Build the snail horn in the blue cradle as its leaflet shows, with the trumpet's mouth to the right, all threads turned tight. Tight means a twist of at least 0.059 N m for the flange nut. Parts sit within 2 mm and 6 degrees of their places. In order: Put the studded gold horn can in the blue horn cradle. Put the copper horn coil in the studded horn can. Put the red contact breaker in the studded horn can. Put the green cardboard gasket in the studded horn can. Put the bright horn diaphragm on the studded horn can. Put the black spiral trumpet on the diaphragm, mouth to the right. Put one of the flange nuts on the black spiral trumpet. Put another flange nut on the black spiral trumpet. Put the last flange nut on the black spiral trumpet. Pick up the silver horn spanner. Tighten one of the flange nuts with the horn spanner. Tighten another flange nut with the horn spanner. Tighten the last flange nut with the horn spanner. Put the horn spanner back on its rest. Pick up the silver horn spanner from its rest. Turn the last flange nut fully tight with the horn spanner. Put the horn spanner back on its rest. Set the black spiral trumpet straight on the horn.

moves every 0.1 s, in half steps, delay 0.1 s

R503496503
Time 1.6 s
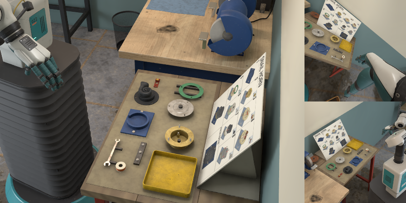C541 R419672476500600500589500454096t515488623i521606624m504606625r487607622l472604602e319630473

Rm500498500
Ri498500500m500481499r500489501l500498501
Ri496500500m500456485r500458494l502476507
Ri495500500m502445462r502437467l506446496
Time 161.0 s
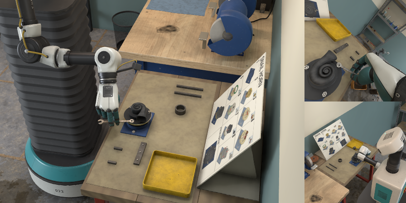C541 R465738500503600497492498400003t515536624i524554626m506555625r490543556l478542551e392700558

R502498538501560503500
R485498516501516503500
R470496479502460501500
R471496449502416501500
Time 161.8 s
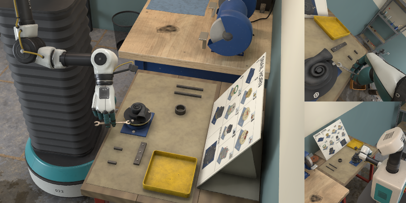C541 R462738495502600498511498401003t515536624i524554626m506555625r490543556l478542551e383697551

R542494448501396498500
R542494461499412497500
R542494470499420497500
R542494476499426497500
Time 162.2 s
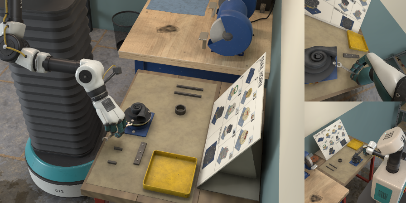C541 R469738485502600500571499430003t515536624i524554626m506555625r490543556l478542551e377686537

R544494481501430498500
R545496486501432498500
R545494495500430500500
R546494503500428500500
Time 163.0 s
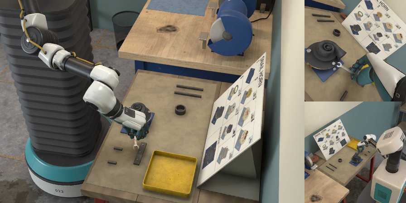C541 R484738481502600502600498507003t515536624i524554626m506555625r490543556l478542551e404676532

hold
Rt500511496
hold
R498496506
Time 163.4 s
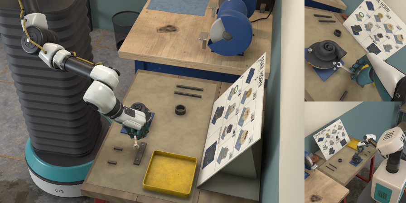C541 R484738481502600502600498507003t515536624i524554626m506555625r490543556l478542551e404676532

R494496510500502500500
R490496515
R490496520
R482496517499518502500
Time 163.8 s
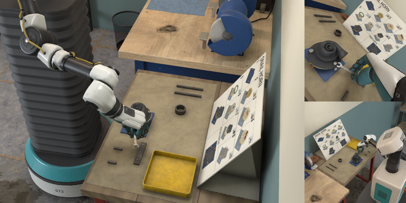C541 R483738482502600502600498506003t514536624i524554626m506555625r490543556l478542551e401677532

R472496510499544502500
R461496506500564500500
R459496510501572498500
R462496515501572498500
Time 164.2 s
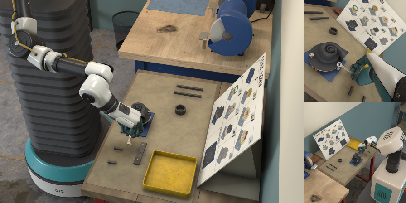C541 R478738484501600501598499478003t514536624i524554626m506555625r490543556l478542551e385682533

R465496518501572498500
R466496525500578500500
R466498531500586500500
R466498540500594500500
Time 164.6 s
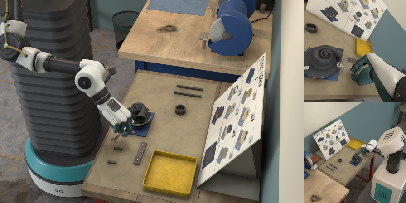C541 R472738486503600500580498440003t514536624i524554626m506555625r490543556l478542551e378686536

R471498546502600501500
R476498553502604501500t502510497
R486498557502606501500
R496498559501604503500
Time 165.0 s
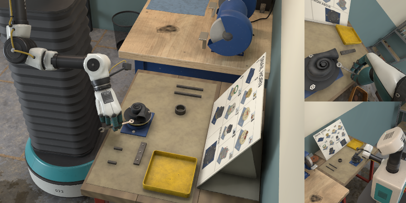C541 R465738495503600499521498402003t515536624i524554626m506555625r490543556l478542551e385698552

R507498559501604503500
R503498546501580503500
R490498526501538503500
R478498491501482503500
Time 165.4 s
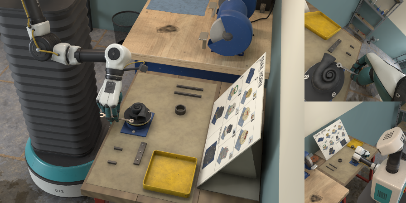C541 R465738504502600497466498406003t515536624i524554626m506555625r490543556l478542551e400700562

R475496455502430501500
R486496434500398500500
R502494430500386500500
R522496434500384500500
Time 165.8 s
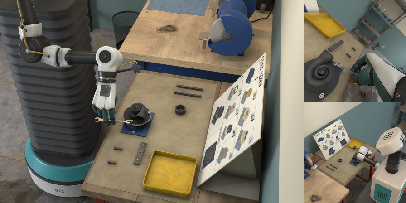C541 R462738498502600498497498400003t515536624i524554626m506555625r490543556l478542551e387698554

R537494441500388500500
R544494451501398498500
R545494462499412497500
R542494472499424497500
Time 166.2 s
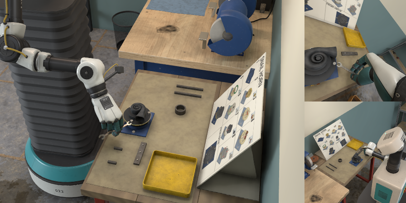C541 R467738486501600500564500423003t515536624i524554626m506555625r490543556l478542551e377687538

R541496478499430497500
R544494483501430498500
R545496490501430498500
R545494495500430500500
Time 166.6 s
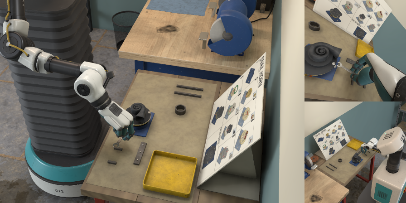C541 R475738481501600501592499461003t515536624i524554626m506555625r490543556l478542551e384682533

R544494503498432499500
R541494510498436499500
R533494513498446499500
R519494512501466498500
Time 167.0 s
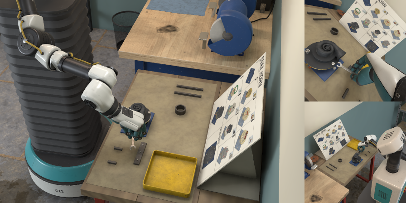C541 R484738481501600502600499509003t515536624i524554626m506555625r490543556l478542551e408675533

hold
hold
hold
R497494503
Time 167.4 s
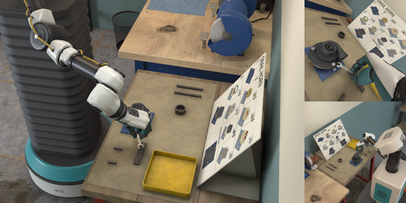C541 R486738482502600503598498519003t515536624i524554626m506555625r490543556l478542551e411672533

hold
hold
R498494506
hold
hold
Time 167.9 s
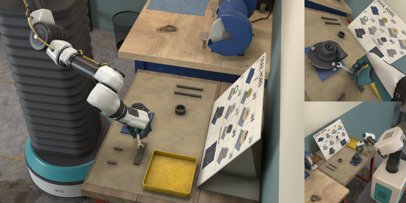C541 R486738482501600503598498519003t515536624i524554626m506555625r490543556l478542551e411672533

hold
R490496503500502500500
R488496504500504500500
R486496507500504500500
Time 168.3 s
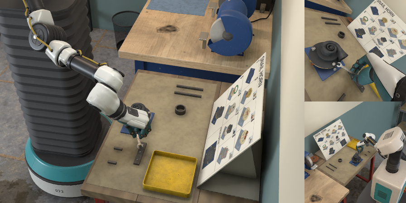C541 R485738482501600503598498517003t515536624i524554626m506555625r490543556l478542551e409673532

R490496513
R489496517
R487496516500506500500
R477496510500528500500
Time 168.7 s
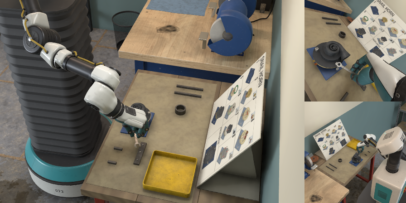C541 R483738483502600503599498516003t515536624i524554626m506555625r490543556l478542551e405675532

R466496504500554500500
R460496503500570500500
R460494508501572498500
R462496513501572498500t500510497
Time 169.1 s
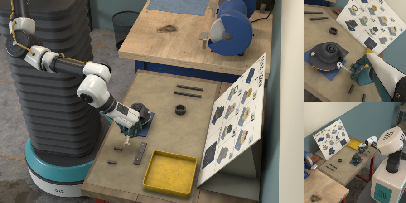C541 R477738484502600502598499482003t515536624i524554626m506555625r490543556l478542551e390680532

R465496518501572498500
R467498523500574500500
R466498525500578500500
R467498534502586501500
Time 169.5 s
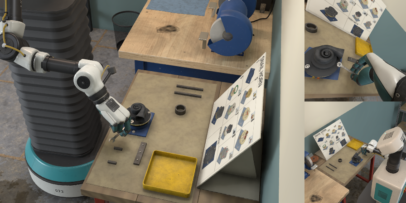C541 R471738487503600501580498440003t514536624i524554626m506554625r490543556l478542551e377684535

R468498541502592501500
R474498548500598500500
R482498551500600500500
R491498555501600503500
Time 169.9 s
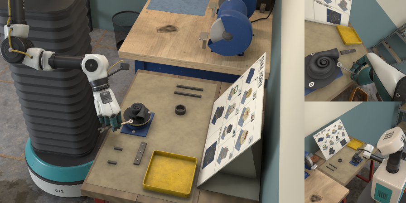C541 R465738494504600499532497405003t515536624i524554626m506554625r490543556l478542551e378693545

R499500556501600503500
R507500557501600503500
R512498555501594503500
R502496538501560503500
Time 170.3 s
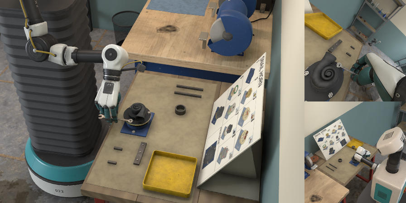C541 R464738503503600497469498405003t514536624i524554626m506555625r490543556l478542551e395700561

R485496516502516501500
R470498479502458501500
R471496449502416501500
R485496431501392503500
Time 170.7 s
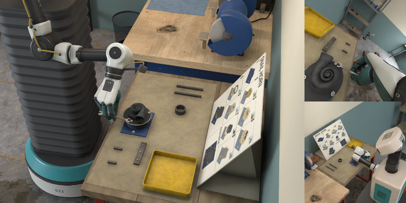C541 R461738502502600497475498403003t514536624i524554626m506554625r490543556l478542551e392700559

R503494428500384500500
R522494434500382500500
R534494438501384498500
R542494450501396498500
